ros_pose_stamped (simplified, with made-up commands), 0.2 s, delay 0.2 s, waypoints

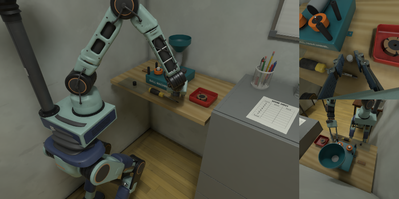R 419 -288 827, 66 21 -72, 29 -96 -1, 35. Base. Camera -446 -622 1425, 70 43 -57, 50 -86 -2
pose: {position: {x: 0.4195, y: -0.2876, z: 0.8271}, orientation: {x: -0.918, y: -0.137, z: -0.368, w: 0.058}}
gripper: {position: 0.0351}
base: {forward: 0.0000, left: 0.0000, turn_left: 0.000}

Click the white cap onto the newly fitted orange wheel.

pose: {position: {x: 0.4195, y: -0.2876, z: 0.8271}, orientation: {x: -0.918, y: -0.139, z: -0.367, w: 0.052}}
gripper: {position: 0.0001}
base: {forward: -0.0003, left: 0.0000, turn_left: 0.000}
